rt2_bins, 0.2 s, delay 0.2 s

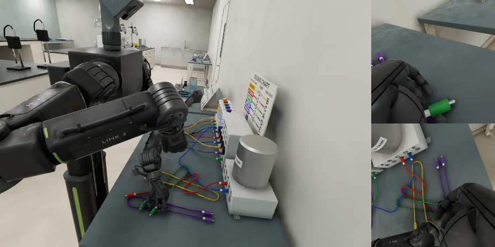R 322 -250 367, -24 92 -32, 42 -19 -89, 11, tips 14 23 90, 15 56 92, 5 36 63, -9 34 55, -18 33 50. L 263 -214 10, -19 -39 -90, -90 44 0, 17, tips 14 -17 91, 14 -58 92, 5 -36 62, -8 -34 54, -18 -33 50. Base. Camera 361 -746 628, -2 91 -41, 99 6 9

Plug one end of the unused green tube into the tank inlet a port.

0 128 128 128 128 128 128 220 128 128 128 128 128 128 128 128 128 128 128 128 128 128 128 133 140 132 126 129 128 213 128 126 128 128 128 128 128 128 128 128 128 128 128 128 128 128 128 128
